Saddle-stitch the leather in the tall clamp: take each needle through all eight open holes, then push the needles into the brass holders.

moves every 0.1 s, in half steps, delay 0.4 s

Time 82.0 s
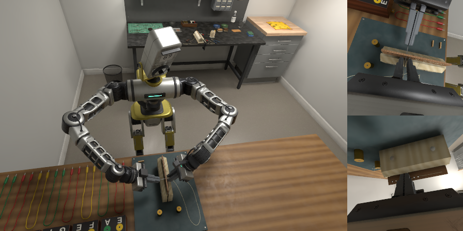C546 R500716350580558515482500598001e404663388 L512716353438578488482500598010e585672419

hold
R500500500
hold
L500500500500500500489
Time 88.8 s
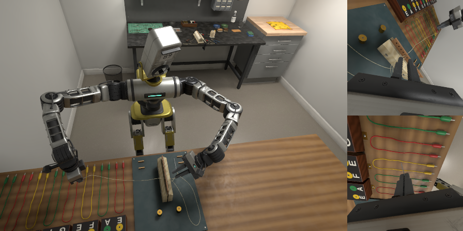C546 R407716348501600500448500585001e376656411 L518706353425564486442445560014e592671425

R374500498501484501500 L504490499534472507500
R377500498500484503500 L504490499534472507500
R393500497499486501500 L506490500530476505500
R415500497500490500500 L504492499524480505500e499484501
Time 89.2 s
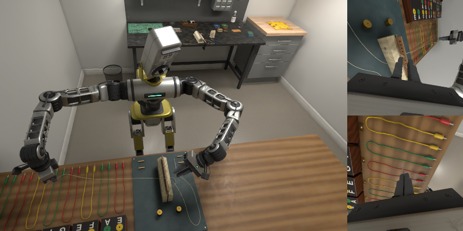C546 R379716347501600500438500578001e369661418 L519704353425565486434430529014e592668426

R439498497 L501494499518484505500
R459498497 L501496499513490502500
R476500498 L501498501506494500500
hold
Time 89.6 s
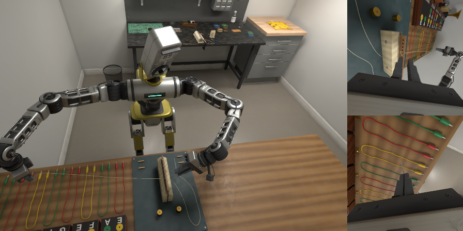C546 R354716347501600500430500571001e369663418 L520702353425565486435424499014e592666426

L500500500500500500500
hold
hold
hold
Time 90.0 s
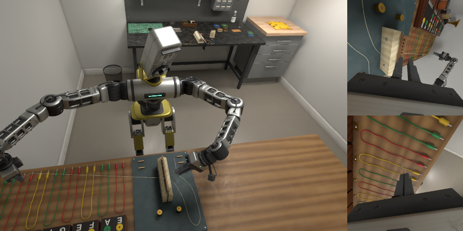C546 R346716347501600500429500570001e371663414 L521701353425564486437424488014e592664426

R508500500499494501500 L500502500504498502500
R523500501499486501500 L500504500508494503500
R544500500500476500500 L499506499515486505500
R567498498500464500500 L499508499524480505500
R592498499500452500500 L496510498531474507500
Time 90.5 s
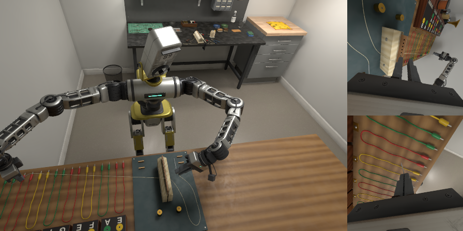C546 R346716347501600500429500570001e371663414 L521701353425564486437424488014e592664426

R609500499501444499500 L496512498534470510500
R619500498501438499500e504490496 L496514498536470510500
R622500498500436500500e510484488 L497514497536470510500
R622498498500436500500 L496512496536470510500
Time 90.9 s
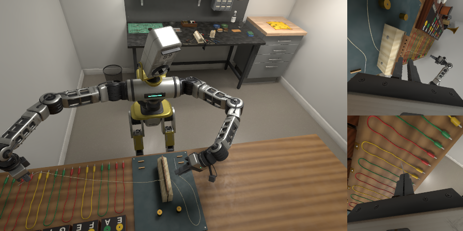C546 R356716347500600500417500556001e369663418 L520702353424564486441424473014e592664426

R623498500501436499500 L497514497536470510500
R625500498501436499500 L497514497536470510500
R622500498500436500500 L496514498538470511500
R622500498499438499500 L496512498539470510500
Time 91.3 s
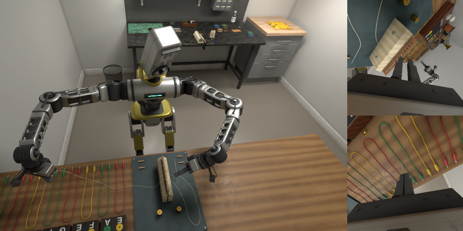C546 R381716346499600500401499514001e369662417 L519705352423562486456432441014e591664425

R622500498500438497500e548480455 L496514498539472510500
R622500498501436499500 L497512497536472510500
R622498498500436500500 L497514497536470510500
R622498498500436500500 L497512497536472510500
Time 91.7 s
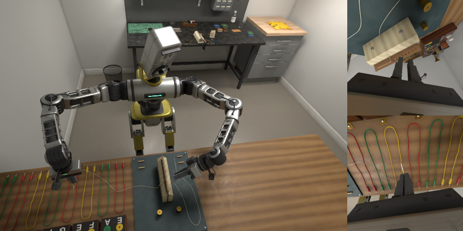C546 R408716346499600500406499465001e376659410 L519708351422560485477450416014e591664425

R620498497501438499500 L496512498536474510500
R620500497501438499500e582492459 L492514497528480507500
R622500498499436499500 L486514497518486505500
R620500499499436499500 L483512497510492502500
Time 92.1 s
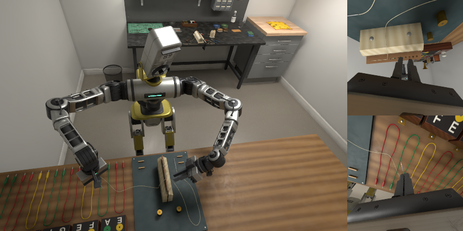C546 R435715345499600500434499425001e388655399 L518711351420559485501477403014e590664424

R617500499500440500500 L482510498504498502500
R608500501500450500500 L483508497
R595500504499464499500 L489506497
R576502508499480499500 L493502498
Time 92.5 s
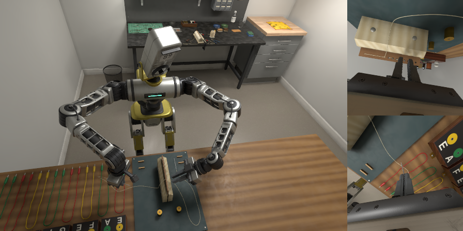C546 R466715345499600500483500401001e411654388 L515714350420557485518500402014e588664422

R561502509
R544504506
R530502505
R514500503
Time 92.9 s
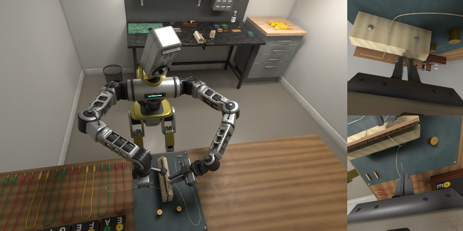C546 R486715345499600500515500401001e426656385 L513716350419557486518501402014e586665421

hold
hold
hold
hold
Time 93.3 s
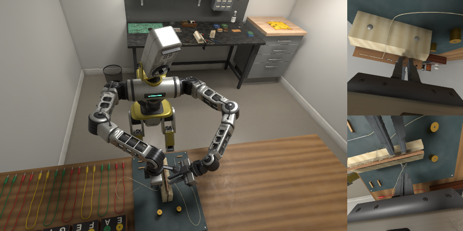C546 R497716347499600500518500402001e435657384 L512716350419557485518501402014e586665421

hold
hold
hold
hold
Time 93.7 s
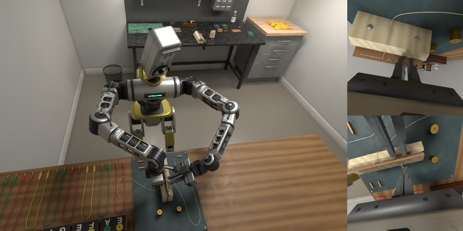C546 R497716347500600500518500402001e436657384 L512716350419557485518500402014e586665421

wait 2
R503500500
R506500500501500499500
R510500502
R510500502
R510500502
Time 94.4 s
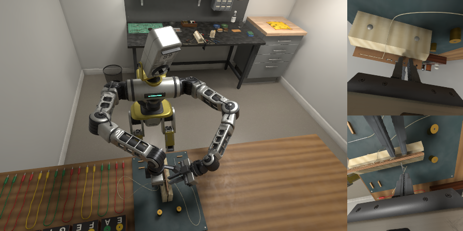C546 R497716347500600500518500402001e436657384 L512716350419557485518500402014e586665421

R510500502
R511500503
R511500503
R510500502
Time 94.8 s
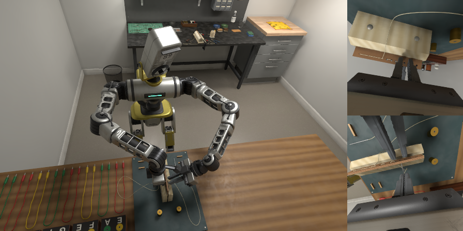C546 R499716347500600500518500402001e437657384 L512716350419557485518500402014e586665421

R510500502
R510500502
R510500502
R510500502
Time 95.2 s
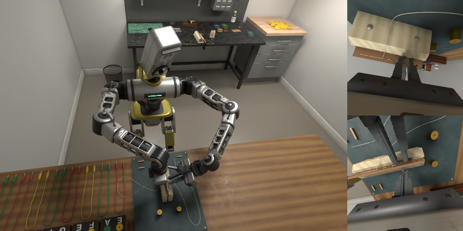C546 R501716347500600500518500402001e439657384 L512716350419557485518500402014e586665421

R510500502
R510500502
R507500502
R504502502
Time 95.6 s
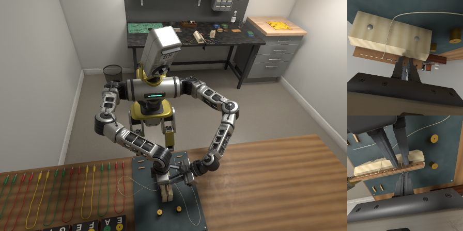C546 R503716348500600500518500402001e441657385 L512716350419557485518500402014e586665421

hold
hold
hold
hold
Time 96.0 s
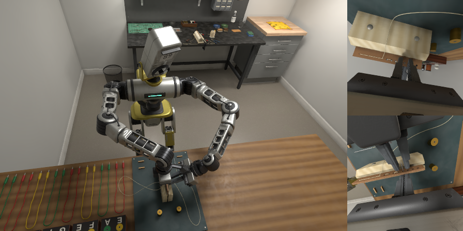C546 R505716348500600500518500402001e443658385 L512716350419557485518500402014e586665421

L500500500500500500486
hold
hold
hold
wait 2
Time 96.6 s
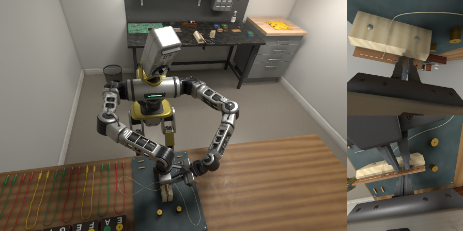C546 R505716348500600500518500402001e443658385 L512716350419557485518500402002e586665421

R500500500500500500510
hold
hold
hold
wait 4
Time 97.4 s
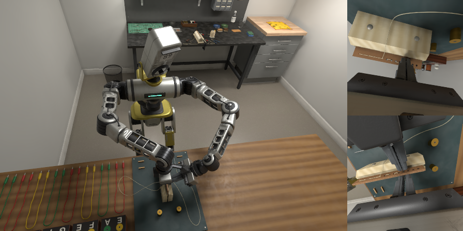C546 R505716348500600500518500402011e443658385 L512716350419557485518500402001e586665421

L501500501
R500500500500500494500 L504500502
R500498500502500487500 L506500500
R499500499503500480500 L508500500
R500500500507498472500e451508494 L510500502
R500500500508500462500 L511500503
